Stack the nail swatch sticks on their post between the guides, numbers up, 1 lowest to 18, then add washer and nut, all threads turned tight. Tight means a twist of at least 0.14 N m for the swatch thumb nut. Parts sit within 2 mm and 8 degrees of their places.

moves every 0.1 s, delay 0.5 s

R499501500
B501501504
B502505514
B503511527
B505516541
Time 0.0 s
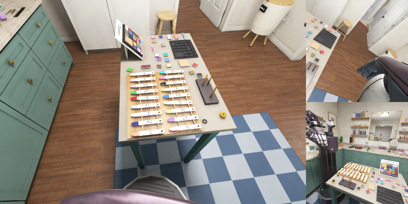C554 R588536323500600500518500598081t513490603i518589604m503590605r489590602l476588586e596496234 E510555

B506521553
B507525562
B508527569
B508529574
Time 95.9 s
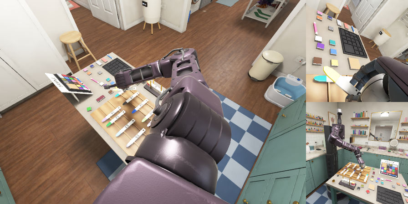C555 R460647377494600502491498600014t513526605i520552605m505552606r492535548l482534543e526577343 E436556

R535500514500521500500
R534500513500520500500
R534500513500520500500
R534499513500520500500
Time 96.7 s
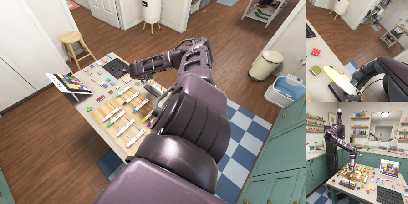C555 R487645388495600504544498590014t513526605i520552605m505552606r491535547l482535543e534569344 E436556

hold
hold
R501505498500498500500
R501509498500497500500
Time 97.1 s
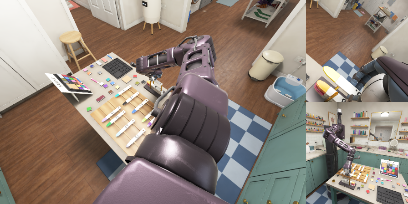C555 R499645394496600505566499576014t513526605i520552605m505552606r491535547l482535543e535567344 E436556

R501511498500497500500
R500511499
R500510499
R499509499
hold
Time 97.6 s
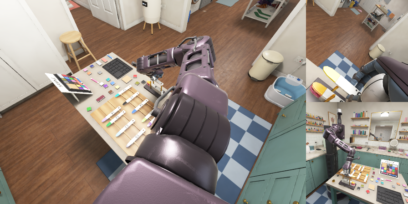C555 R501646394497600505568498573014t513526605i520552605m505552606r491535547l482535543e535567344 E436556

R500502499
hold
hold
R500510499
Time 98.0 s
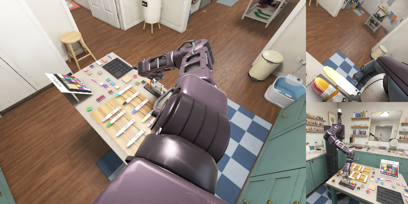C555 R501651394497600505566499575014t513526605i520552605m505552606r491535547l482535543e534570343 E436556

R500519500
R500523499
R500521499
R500514499
hold
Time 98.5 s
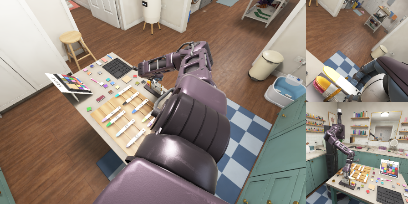C555 R501652394497600505566498575014t513526605i520552605m505552606r491535547l482535543e534571343 E436556

R500501499
hold
hold
R500500499t501505499i499497499m500497499
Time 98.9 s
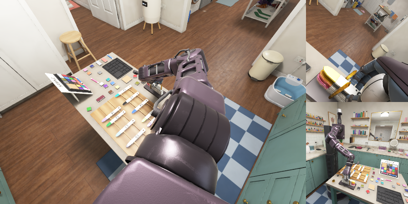C555 R501660394497600505566499575014t513526605i520552605m505552606r491535547l482535543e531577342 E436556

Rt501500500i500499500m500499500e499493503
Rt500498500i500502500m500502500
R500497500t500496500i500504500m500505500
R500487499t499495500i500507500m500508500r500500501l500500501
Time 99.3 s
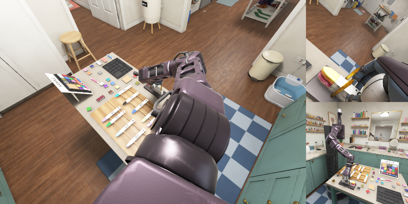C555 R501661394497600505566498575014t513526605i520552605m505552606r491535547l482535543e531579341 E436556

R500474498i500505500m500506500r500499505l500499503
R500465496500497500500t500498500m500503500r500499504
R500464492500493500500l501498503
R499477486500487500500r500498503l501499503
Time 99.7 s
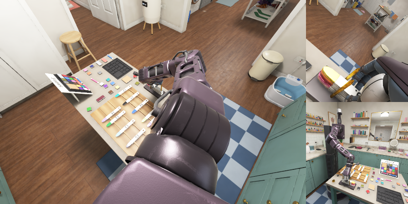C555 R501661394497600505566498575017t513524605i520553605m505553606r491535547l482535543e530578342 E436556

R498492481500483500500
R497500479499481500500r500499503
R497502479500480500500l500500502
R497502478500480500500
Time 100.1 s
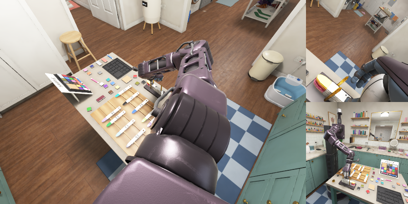C555 R501650394497600505564498577027t513520605i520559605m505559606r491534551l482534546e534570343 E436556

R497502478500481500500m500499500r500501501
R497502479500481500500
R497504479500481500500
R498505479500480500500
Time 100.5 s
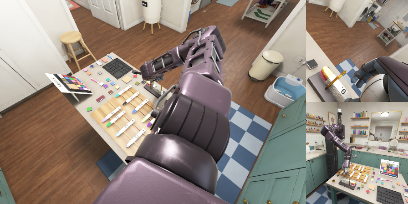C555 R500646386496600504543498590027t513520605i520559605m505559606r491533554l482533549e539560344 E436556

R497507479500480500500
R497509479500481500500
R497511479500481500500
R497513479500481500500
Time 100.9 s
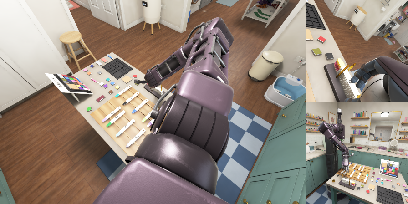C555 R499647378495600503517498599027t513520605i520559605m505559606r491534555l482533550e541555344 E436556

R497514479500481500500
R497516479500480500500
R497517479500480500500
R497517479500481500500
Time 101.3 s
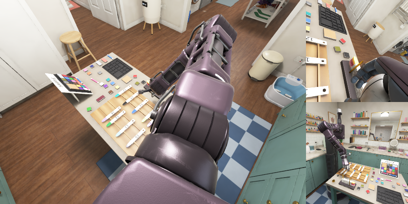C555 R498650369495600502489498599027t513520605i520559605m505559606r491534555l482533550e542553344 E436556

R497518479500481501500
R497518479500481501500
R498518479500481500500
R498515482500484500500
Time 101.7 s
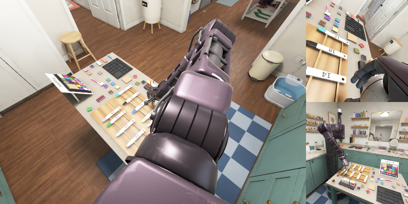C555 R496656361495600500461498592027t513520605i520559605m505559606r491534555l482533550e543556343 E436556

R498511487500487500500
R498506492500493500500
hold
R500501499
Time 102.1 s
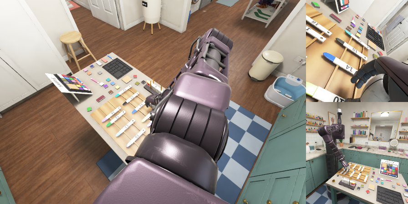C555 R495663352494600499438498578027t513520605i520559605m505559606r491534555l482533550e543561342 E436556

hold
hold
R500507499
R500513499
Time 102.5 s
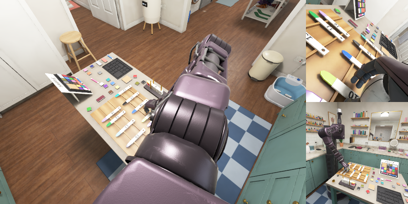C555 R495667348495600498427498568027t513520605i520559605m505559606r491534555l482533550e543565341 E436556

R500511499
hold
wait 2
Rt500506500i500495500m500494500
hold
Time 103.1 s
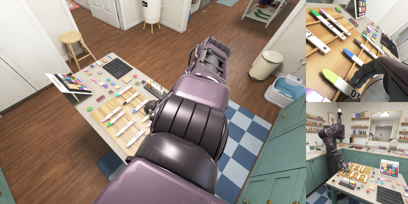C555 R495669348495600498427498568027t513520605i520559605m505559606r491534555l482533550e543567341 E436556

Rt500506500i500495500m500494500
Rt500506500i500494500m500493500
Rt500501499i500494500m500498499
Rt500503499i499499500m500497499
Rt500509498i499498499m500496498l500500499
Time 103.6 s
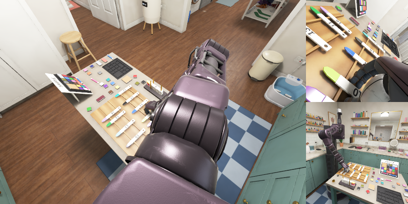C555 R495670348495600498427498568022t513522605i520557605m505556606r491534555l482533550e543568341 E436556

Rt501513497i499498499m500495498r500500497l501500498
R500494500500501500500i499496499
R501483502500503500500i499495498m499494497l501501498
R501477508500508500500r500500498l501500498
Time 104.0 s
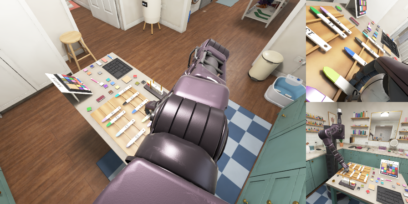C555 R495670348495600498427498568015t513524605i521552606m505552606r491534555l482533550e543568341 E436556

R502478514500514500500r500500498
R502480518500518500500m500494498r500500498l500500498
R503481520500520500500
R503482520500521500500t500511497r500500498l500500498
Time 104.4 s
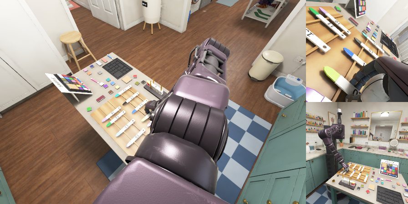C555 R495669348495600498427498568014t513526605i520553606m506552606r492534553l482533548e543567341 E436556

R502482520500520500500
R503483520500520500500
R503485520500520500500r500501498l500501499
R503487520500520500500
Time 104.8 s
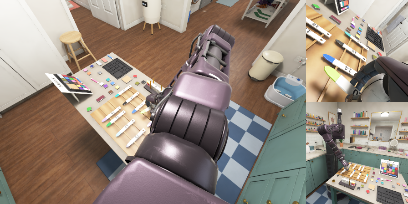C555 R496659354494600499443498582014t513526605i520552605m505551606r492534551l482533546e543559343 E436556

R503489520500520500500
R502491520501520500500
R502493519501520500500
R503495519500520500500r500501499l500501499
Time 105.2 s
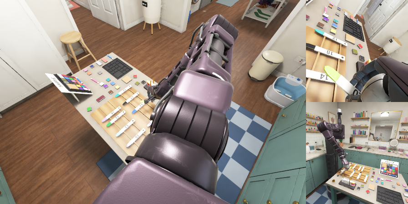C555 R497651363494600500469498595014t513526605i520552605m506552606r492533549l482533544e543553343 E436556

R503497520500520500500
R503499520500520500500
R502499520500520500500
R503500519500520500500
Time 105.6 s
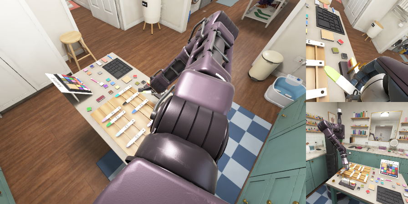C555 R498647372494600502498498600014t513526605i520552605m506552606r492534548l482534544e542551344 E436556

R503500519500520499500
R503500519500521500500
R502500519500520500500
R502501518501518500500
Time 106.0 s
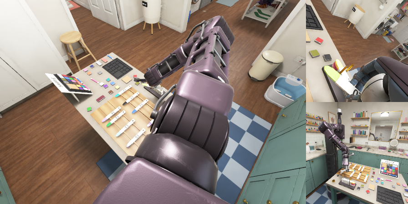C555 R499645380495600503527498596014t513526605i520552605m506552606r492535547l482535543e541554344 E436556

R502503514501514500500
R502503508500509500500
R501502503500504500500
R500501500
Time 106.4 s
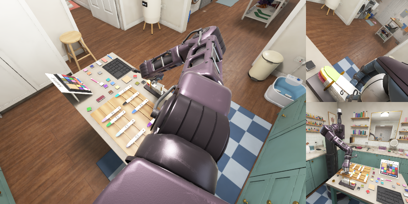C555 R501645388496600504551499586014t513526605i520552605m506552606r492535547l482535543e539560344 E436556

hold
hold
R500504500500497499500
R500508500500495499500
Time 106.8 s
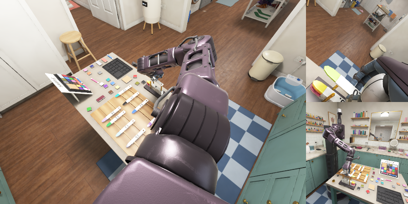C555 R501646394496600504567499574014t513526605i520552605m506552606r492535547l482535543e536567344 E436556

R500510500500496499500
R500510499500498500500
R500510499
R500509499
R501505499
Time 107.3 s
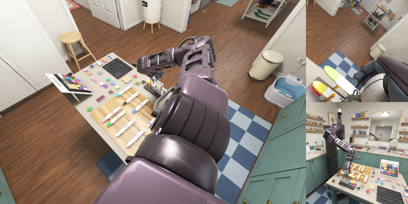C555 R501647394497600504567499574014t513526605i520552605m506552606r492535547l482535543e535568344 E436556

hold
R500501499
hold
hold
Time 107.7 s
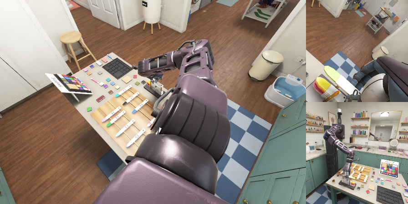C555 R501651395497600504564499577014t513526605i520552605m506552606r492535547l482535543e534570343 E436556

R500509499
R500517498
R500522499
R500520499e493509499
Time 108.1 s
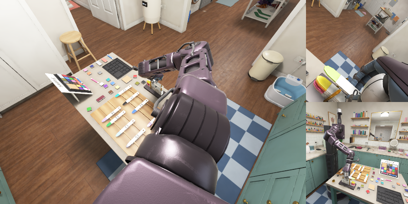C555 R501652395497600504564499577014t513526605i520552605m506552606r492535547l482535543e534571343 E436556

R500513499
hold
hold
hold
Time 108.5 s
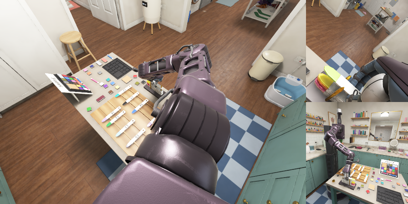C555 R501655395497600504564499577014t513526605i520552605m506552606r492535547l482535543e533574343 E436556

R500500499t501509497i500497499m499495498r500501500
Rt500503500i500499500m500498500
R500499499t500499500i500501500m500501500r500499500
R500497499t500497500i500503500m500503500r500499500
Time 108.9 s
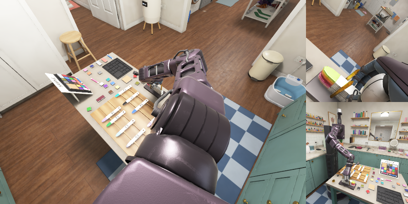C555 R501661394497600504564499577014t513526605i520552605m506552606r492535547l482535543e531577342 E436556

R500487499t500495500i500505500m500505500
R500476499t500494499i500507500m500507499r500500503l500499503
R496468495500496500500t500496499i500503500m500505499r500499503
R491468489500492500500t500499499m500502499r500499506l501498505
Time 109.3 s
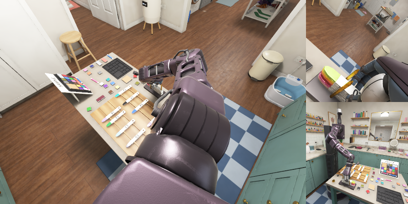C555 R501660394497600504564499577015t513525605i520553605m505552606r492536547l482535543e531577342 E436556

R484479483500487500500l500500503
R479493479500483500500t500501500
R476501476500481500500r500500502l500500501
R476502476500481500500r500500502l501499502
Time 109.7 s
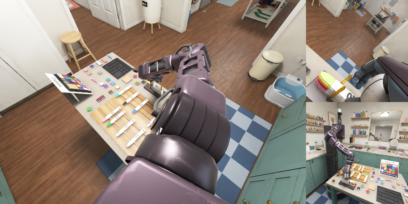C555 R501653394497600504564499577026t513520605i520559605m505558606r492535548l482534544e533573343 E436556

R476501476500481500500
R477502476500481500500l500500501
R477503475500481501500l500500501
R477504476500481501500
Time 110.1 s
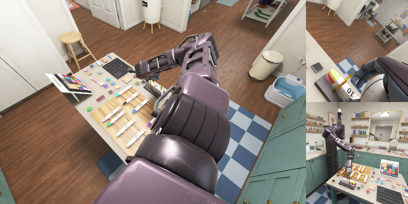C555 R494646387496600504547498588026t513520604i520559605m505559605r492534553l482534548e536565344 E436556

R476505476500481500500
R476507476500481500500
R476509476500481500500
R476511476500481500500
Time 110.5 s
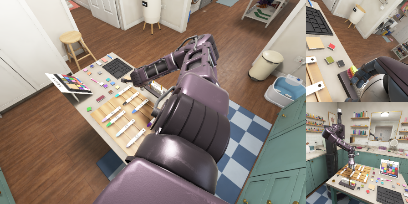C555 R484647378496600503521498598026t513520604i520559605m505559605r492534555l482533550e536566344 E436556

R476513475500481501500
R477514475500481501500
R477515476500481500500
R476517477500481500500
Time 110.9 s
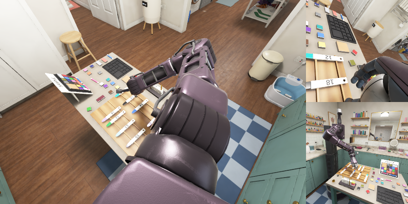C555 R474649368495600502494498600026t513520604i520559605m505559605r492534555l482533550e535569343 E436556

R476518476500481500500e489513497
R477517476501481501500e488512497
R477517476501481501500
R477517476500482500500
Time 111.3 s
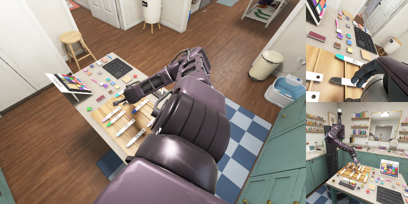C555 R464654358495600500467498594026t513520604i520559605m505559605r492534555l482533550e533576342 E436556

R481515480500484500500
R485511485500488500500
R492507491500493500500
hold
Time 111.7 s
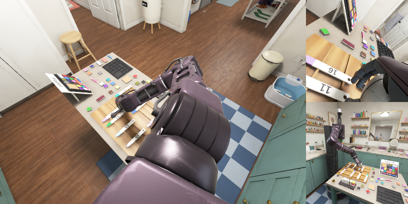C555 R454661349494600499443497582026t513520604i520559605m505559605r492534555l482533550e528583340 E436556

hold
hold
R501506499
R500512499
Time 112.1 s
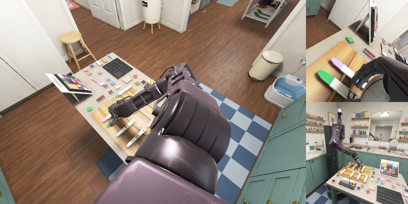C555 R447666342495600498427498568026t513520604i520559605m505559605r492534555l482533550e524589338 E436556

R500510499
R500505499
hold
hold
hold
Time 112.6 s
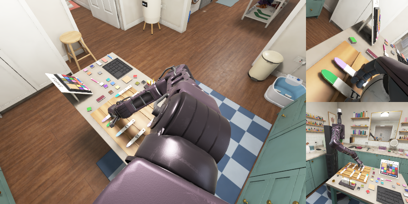C555 R447668341495600498426498568026t513520604i520559605m505559605r492534555l482533550e523589338 E436556

Rt500504500i500495500m500495500
hold
Rt500504500i500495500m500495500
Rt500503500i500495500m500495500
Rt500503500i500495500m500495500
Rt500499500i500494500m500495500
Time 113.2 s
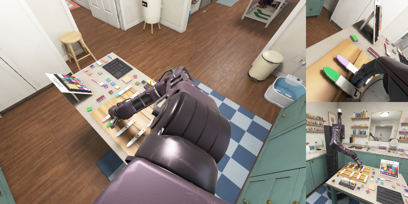C555 R447670341495600498426498568026t513520604i520559605m505559605r492534555l482533550e522591337 E436556

Rt500504499i499499499m500499499
Rt501509497i499498498m500498498r500500498l500500498
R502494501500501500500t501511497
R504483503500503500500t501510498i500496499m500497499r500500497l501500498
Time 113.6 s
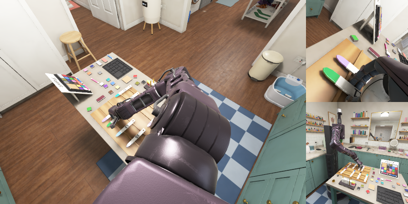C555 R447670341495600498426498568017t513524604i520554605m505554605r492534555l482533550e522591337 E436556

R510476508500508501500m499496498l501500498
R517477515500514500500t500508498r500500498
R523480521500518500500m499495498r500500498l500500498
R525481523500520500500
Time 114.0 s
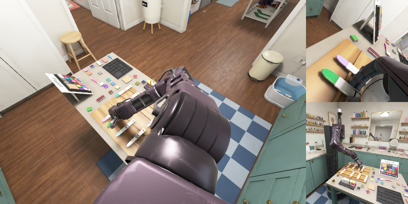C555 R447670341495600498426498568015t513523604i520551605m506551605r492534555l482533550e522591337 E436556

R525482522500521500500t501508498m500496499r500500498l500500498
R524482522500521500500
R524484523500520500500r499500498l500501498
R524485523500520500500
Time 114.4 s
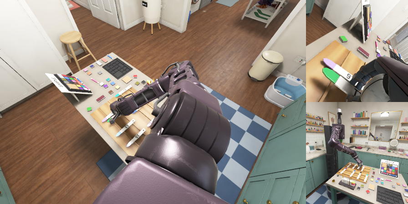C555 R451662345495600499434498575014t513525604i520552605m505552605r492534552l483533547e526586339 E436556

R524487523500520500500
R525489523500520500500r500501499l500501499
R525490523500520500500
R525493522500520500500
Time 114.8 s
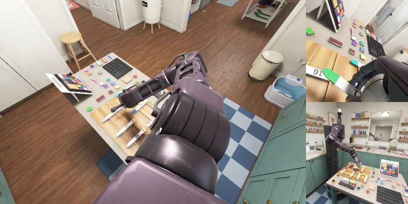C555 R460655354494600500456498590014t513525604i520551605m505552605r492533550l482533545e532578341 E436556

R524495522500520500500
R524497523500520499500r500501499
R524498523500520499500
R524499523500521500500
